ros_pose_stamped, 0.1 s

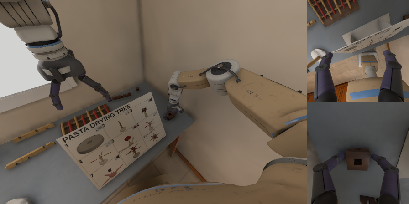R 483 -274 23, 0 0 -100, -27 96 0, 70, tips 0 -44 146, 0 43 147. L 391 123 373, 0 0 -100, 0 -100 0, 126, tips 0 75 146, 0 -74 147. Base. Camera 99 -25 613, 67 -21 -72, -29 -96 0
right_pose: {position: {x: 0.4828, y: -0.2741, z: 0.0228}, orientation: {x: 0.135, y: -0.991, z: 0.001, w: 0.002}}
right_gripper: {position: 0.0698}
right_thumb: {thumb_x: 0.0000, thumb_y: -0.0437, thumb_z: 0.1456}
right_index: {index_x: 0.0000, index_y: 0.0427, index_z: 0.1466}
left_pose: {position: {x: 0.3915, y: 0.1226, z: 0.3725}, orientation: {x: -1.000, y: 0.000, z: 0.001, w: 0.001}}
left_gripper: {position: 0.1261}
left_thumb: {thumb_x: 0.0000, thumb_y: 0.0746, thumb_z: 0.1460}
left_index: {index_x: 0.0000, index_y: -0.0741, index_z: 0.1465}
base: {forward: 0.0000, left: 0.0000, turn_left: 0.000}

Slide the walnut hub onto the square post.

right_pose: {position: {x: 0.4830, y: -0.2740, z: 0.0228}, orientation: {x: 0.134, y: -0.991, z: 0.001, w: 0.001}}
right_gripper: {position: 0.0634}
right_thumb: {thumb_x: 0.0000, thumb_y: -0.0387, thumb_z: 0.1456}
right_index: {index_x: 0.0000, index_y: 0.0377, index_z: 0.1466}
left_pose: {position: {x: 0.3916, y: 0.1225, z: 0.3725}, orientation: {x: -1.000, y: 0.000, z: 0.001, w: 0.001}}
base: {forward: 0.0000, left: -0.0001, turn_left: 0.000}
